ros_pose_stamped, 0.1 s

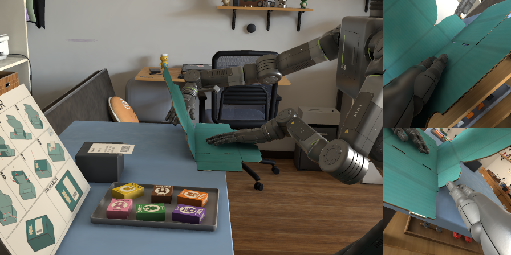R 585 -247 839, 6 27 -96, 23 93 28, 30, tips 56 104 74, 27 144 96, 4 153 102, -18 145 97, -39 121 88. L 406 -14 813, 36 -7 -93, -91 19 -37, 30, tips 56 -104 74, 27 -143 97, 5 -154 102, -18 -145 98, -40 -123 85. Base. Camera 517 1486 1341, 2 -96 -27, -100 -3 3
right_pose: {position: {x: 0.5849, y: -0.2465, z: 0.8391}, orientation: {x: 0.117, y: 0.983, z: 0.139, w: 0.016}}
right_gripper: {position: 0.0295}
right_thumb: {thumb_x: 0.0557, thumb_y: 0.1040, thumb_z: 0.0741}
right_index: {index_x: 0.0266, index_y: 0.1439, index_z: 0.0965}
right_middle: {middle_x: 0.0044, middle_y: 0.1532, middle_z: 0.1021}
right_ring: {ring_x: -0.0177, ring_y: 0.1446, ring_z: 0.0974}
right_little: {little_x: -0.0395, little_y: 0.1211, little_z: 0.0877}
left_pose: {position: {x: 0.4065, y: -0.0138, z: 0.8125}, orientation: {x: -0.620, y: 0.761, z: -0.146, w: 0.119}}
left_gripper: {position: 0.0297}
left_thumb: {thumb_x: 0.0555, thumb_y: -0.1038, thumb_z: 0.0745}
left_index: {index_x: 0.0268, index_y: -0.1435, index_z: 0.0968}
left_middle: {middle_x: 0.0048, middle_y: -0.1536, middle_z: 0.1017}
left_ring: {ring_x: -0.0178, ring_y: -0.1448, ring_z: 0.0980}
left_little: {little_x: -0.0402, little_y: -0.1229, little_z: 0.0849}
base: {forward: 0.0000, left: 0.0000, turn_left: 0.000}

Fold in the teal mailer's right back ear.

right_pose: {position: {x: 0.5796, y: -0.2457, z: 0.8377}, orientation: {x: 0.126, y: 0.982, z: 0.139, w: 0.018}}
right_gripper: {position: 0.0292}
right_thumb: {thumb_x: 0.0547, thumb_y: 0.1040, thumb_z: 0.0741}
right_index: {index_x: 0.0263, index_y: 0.1438, index_z: 0.0959}
right_middle: {middle_x: 0.0044, middle_y: 0.1535, middle_z: 0.1018}
right_ring: {ring_x: -0.0175, ring_y: 0.1445, ring_z: 0.0977}
right_little: {little_x: -0.0400, little_y: 0.1230, little_z: 0.0850}
left_pose: {position: {x: 0.4045, y: -0.0129, z: 0.8059}, orientation: {x: -0.622, y: 0.764, z: -0.133, w: 0.108}}
left_gripper: {position: 0.0152}
left_thumb: {thumb_x: 0.0557, thumb_y: -0.1032, thumb_z: 0.0753}
left_index: {index_x: 0.0268, index_y: -0.1416, index_z: 0.0989}
left_middle: {middle_x: 0.0059, middle_y: -0.1456, middle_z: 0.1105}
left_ring: {ring_x: -0.0178, ring_y: -0.1420, ring_z: 0.1008}
left_little: {little_x: -0.0401, little_y: -0.1229, little_z: 0.0849}
base: {forward: 0.0001, left: 0.0000, turn_left: 0.000}
